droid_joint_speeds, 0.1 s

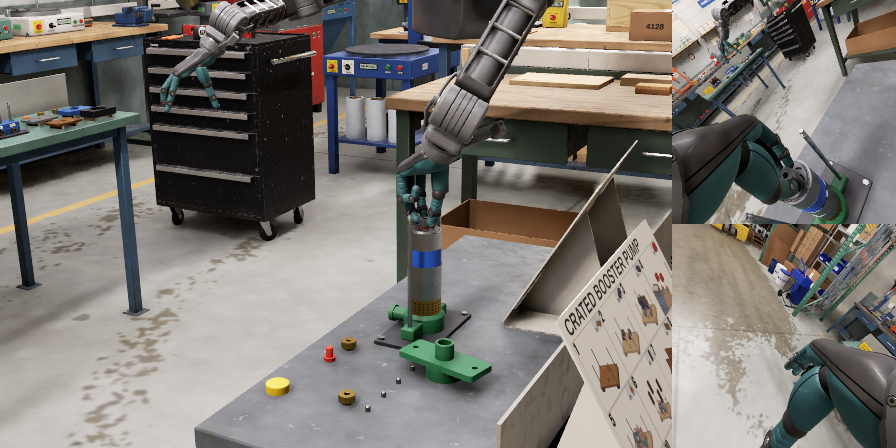R joints 67 44 -79 99 -138 67 -119, 612 -173 290, 0 0 -100, 100 0 0, 96, tips 15 -12 123, 21 106 124, 4 106 125, -13 107 122. L joints 2 100 -51 75 -20 64 51, 289 630 210, 1 0 -100, -29 96 0, 14, tips 16 -31 125, 24 -61 125, 6 -61 125, -10 -41 65. Torso joints 469. Base. Camera 773 2032 663, -22 -93 -30, -97 23 -2

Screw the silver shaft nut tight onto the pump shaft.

[-0.01, 0.01, 0.00, 0.01, 0.00, 0.00, 0.01, 0.00, 0.000, 0.000, 0.000, 0.000, 0.000, 0.000, 0.000, 0.000, 0.000, 0.000, 0.000, 0.000, 0.29, -0.67, 0.74, -0.32, -1.81, 1.30, -0.78, 1.00, 0.000, 0.000, 0.000, 0.000, 0.000, 0.000, 0.000, 0.000, 0.000, 0.000, 0.001, -0.016, 0.000, 0.000, 0.000, 0.00]
